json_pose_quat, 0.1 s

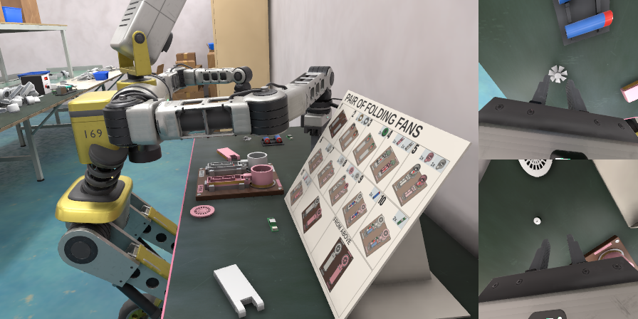R 515 -68 819, -1 0 -100, -53 -85 1, 34. L 360 367 790, 0 0 -100, -53 -85 0, 32. Base. Camera 221 -1014 1155, 8 94 -33, 99 -10 -5
{"right": {"position": [0.515, -0.068, 0.819], "rotation": [0.002, 0.961, -0.276, -0.006], "gripper": 0.034}, "left": {"position": [0.360, 0.367, 0.790], "rotation": [0.000, 0.962, -0.273, -0.001], "gripper": 0.032}, "base": [0.000, 0.000, 0.000]}

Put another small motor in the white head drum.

{"right": {"position": [0.556, -0.057, 0.802], "rotation": [0.000, 0.961, -0.276, 0.000]}, "left": {"rotation": [0.001, 0.962, -0.273, -0.001]}}
